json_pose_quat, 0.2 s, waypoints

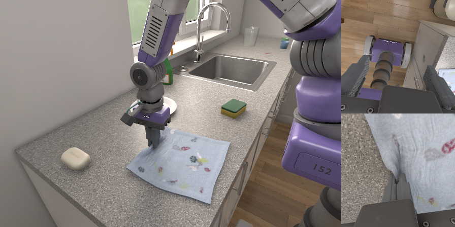R 203 -525 30, 0 0 -100, -17 99 0, 4. L 425 -63 278, 0 0 -100, 0 -100 0, 94. Camera 566 -207 428, -70 -49 -53, -56 83 -2
{"right": {"position": [0.203, -0.525, 0.030], "rotation": [0.002, -0.083, 0.997, 0.000], "gripper": 0.004}, "left": {"position": [0.425, -0.063, 0.278], "rotation": [0.000, -1.000, 0.000, 0.000], "gripper": 0.094}}

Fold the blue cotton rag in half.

{"right": {"position": [0.203, -0.521, 0.043], "rotation": [0.001, -0.083, 0.997, 0.000]}}
